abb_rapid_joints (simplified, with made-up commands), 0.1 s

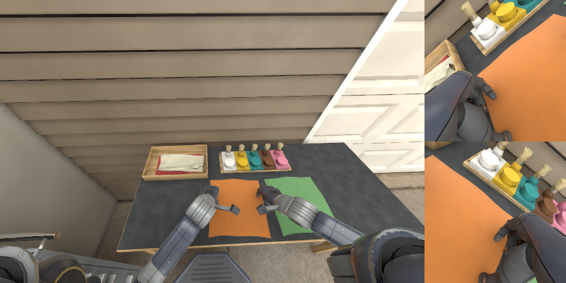R joints 98 61 -133 121 16 -46 53, 349 -232 23, -3 9 -100, 100 5 -2, 37, tips 15 11 125, 15 82 126, 6 44 74, -10 40 66, -21 39 60. L joints 22 -4 -65 107 -20 -73 35, 359 -25 21, -4 -8 -100, -99 16 3, 37, tips 15 -11 124, 15 -82 125, 6 -43 74, -10 -40 66, -22 -39 59. Torso joints 609. Base. Camera 112 -5 672, 70 -3 -72, -4 -100 0
T_ROB_R: MoveAbsJ [97.6,60.6,-132.6,120.6,16.3,-46.4,53.2], v10, fine, tool0;
T_ROB_R: g_MoveTo 37.3;
T_ROB_R: Set_thumb [15.1,10.6,124.6];
T_ROB_R: Set_index [15.0,82.3,125.7];
T_ROB_R: Set_middle [6.1,43.6,74.2];
T_ROB_R: Set_ring [-10.1,40.1,66.3];
T_ROB_R: Set_little [-21.1,38.7,59.8];
T_ROB_L: MoveAbsJ [21.7,-4.0,-65.5,107.1,-19.9,-73.2,35.3], v10, fine, tool0;
T_ROB_L: g_MoveTo 36.9;
T_ROB_L: Set_thumb [15.1,-10.7,123.9];
T_ROB_L: Set_index [15.5,-82.2,125.1];
T_ROB_L: Set_middle [5.7,-43.1,73.8];
T_ROB_L: Set_ring [-9.9,-40.1,65.8];
T_ROB_L: Set_little [-21.6,-39.0,59.3];
Set_torso [608.8];
Set_base [0.0,0.0,0.0];

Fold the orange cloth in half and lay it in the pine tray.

T_ROB_R: MoveAbsJ [98.2,59.8,-133.7,119.8,15.1,-45.6,53.3], v50, fine, tool0;
T_ROB_R: g_MoveTo 37.4;
T_ROB_R: Set_thumb [15.2,11.2,124.6];
T_ROB_R: Set_index [15.0,82.5,125.7];
T_ROB_R: Set_middle [6.1,43.6,74.0];
T_ROB_R: Set_ring [-10.1,40.1,65.4];
T_ROB_R: Set_little [-20.8,38.6,59.9];
T_ROB_L: MoveAbsJ [21.7,-4.3,-65.3,106.4,-20.1,-72.4,35.4], v30, fine, tool0;
T_ROB_L: g_MoveTo 36.8;
T_ROB_L: Set_thumb [15.2,-10.8,123.9];
T_ROB_L: Set_index [15.5,-82.4,125.1];
T_ROB_L: Set_middle [5.7,-43.1,73.9];
T_ROB_L: Set_ring [-9.9,-40.1,65.6];
T_ROB_L: Set_little [-21.2,-38.9,58.5];
